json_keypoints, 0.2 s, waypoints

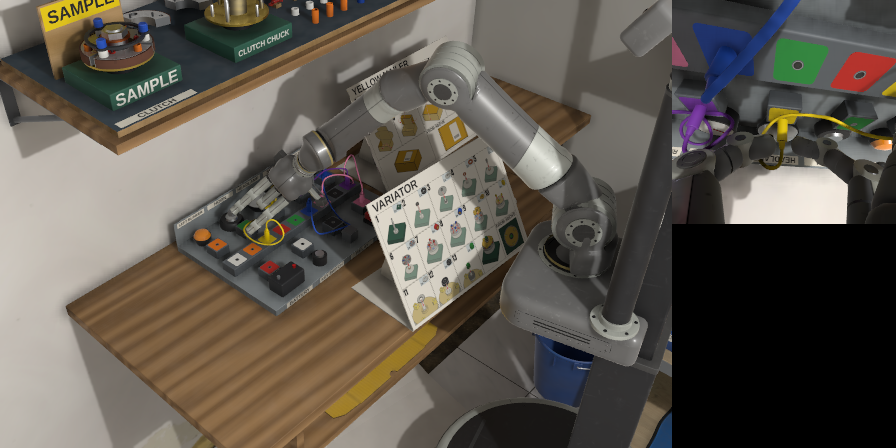R 803 18 932, 61 -7 -79, 10 99 -1, 16, tips 0 -21 158, 30 124 157, 0 18 160, -30 120 161. Base. Camera -122 1311 2116, 39 -68 -63, -87 -49 -1
{"arm": {"points": [729.4, 26.0, 1026.7, 801.3, 0.1, 932.5, 804.9, 35.8, 932.3], "thumb": [0.0, -20.8, 158.0], "index": [30.3, 124.3, 157.3], "middle": [0.0, 18.4, 160.5], "ring": [-30.3, 120.2, 161.0]}, "base": [0.0, 0.0, 0.000]}

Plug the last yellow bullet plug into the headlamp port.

{"arm": {"points": [730.0, 25.3, 1027.6, 802.0, 0.5, 933.3, 805.4, 33.9, 933.1], "thumb": [0.0, -18.8, 158.2], "index": [30.3, 124.1, 157.3], "middle": [0.0, 15.5, 160.2], "ring": [-30.3, 123.5, 157.7]}}
